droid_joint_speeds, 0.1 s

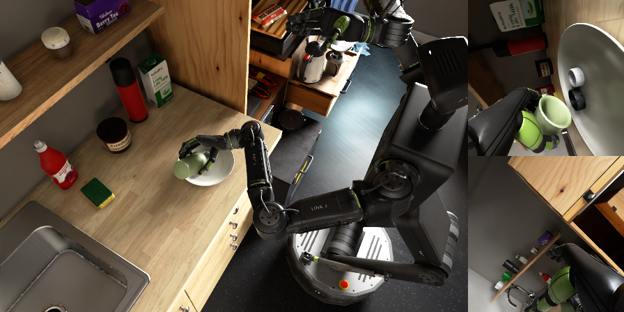R joints 125 19 -64 114 -130 81 -19, 383 100 510, 41 91 -4, 91 -41 5, 96, tips 15 -12 123, 21 106 124, 4 106 125, -13 107 122, -28 104 102. L joints 74 42 -78 99 5 -96 21, 602 337 81, 18 88 -44, -98 14 -11, 59, tips 15 -10 124, 21 -84 125, 4 -84 125, -13 -82 122, -28 -81 109. Torso joints 378. Camera 194 767 990, 28 -48 -83, -86 -50 0

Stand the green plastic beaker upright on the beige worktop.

[0.00, 0.00, 0.00, 0.00, 0.00, 0.00, 0.00, 0.00, 0.000, 0.000, 0.000, 0.000, 0.000, 0.000, 0.000, 0.000, 0.000, 0.000, 0.000, 0.000, 0.000, 0.000, 0.000, -0.04, 0.04, 0.16, 0.04, -0.07, -0.06, 0.30, 0.55, 0.000, 0.000, 0.000, 0.000, 0.000, 0.000, 0.000, 0.000, 0.000, 0.000, 0.000, 0.000, 0.000, 0.000, 0.000, 0.000]
